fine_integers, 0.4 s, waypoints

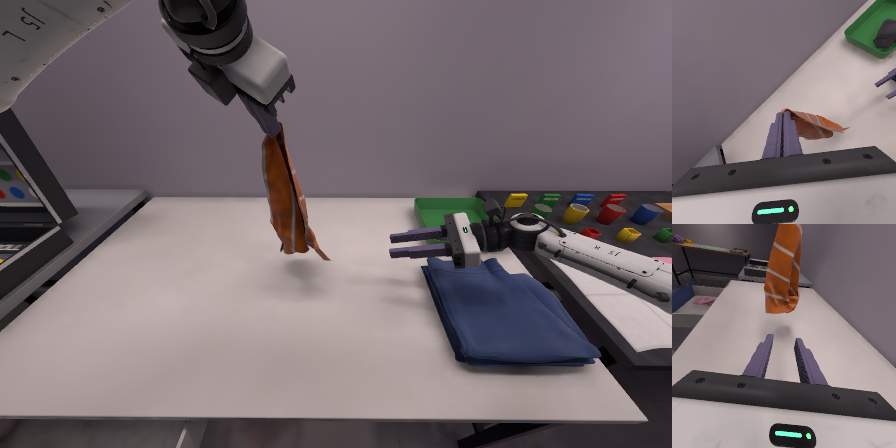R 539 -144 985, 19 92 -35, 98 -21 0, 40. L 559 113 1257, 70 0 -72, -42 -82 -40, 1. Base. Head 0 40. Camera 155 0 1376, 77 0 -64, 0 -100 0
53948,-14430,98486,-16440,-13364,-11451,3990,55877,11261,125659,-25912,8288,-10502,148,0,0,0,-2,6985

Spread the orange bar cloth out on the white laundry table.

54470,-14364,98456,-16628,-13132,-11620,3990,56467,11188,125714,-26756,6736,-10836,0,-22,6,-1,0,6984
